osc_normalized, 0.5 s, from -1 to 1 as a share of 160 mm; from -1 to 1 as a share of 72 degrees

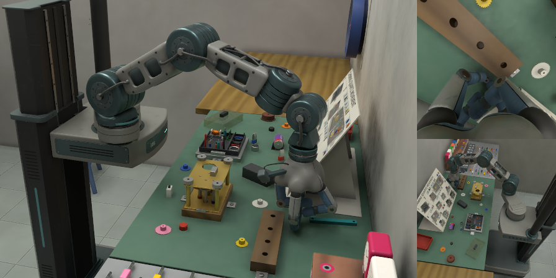R 617 -266 20, 0 0 -100, 7 100 0, 8, tips 0 -13 158, -23 0 98, 0 13 157, -21 0 124. Base. Camera 650 -1205 617, -23 89 -40, 97 26 2

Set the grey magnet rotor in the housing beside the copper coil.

[0.000, 0.000, 0.030, 0.000, 0.000, 0.000, 1.00, 0.000, 0.000, 0.000, 0.000, 0.000, 0.000, 0.000, 0.000, 0.000, 0.000, 0.000, 0.000, 0.000, 0.000, 0.000]
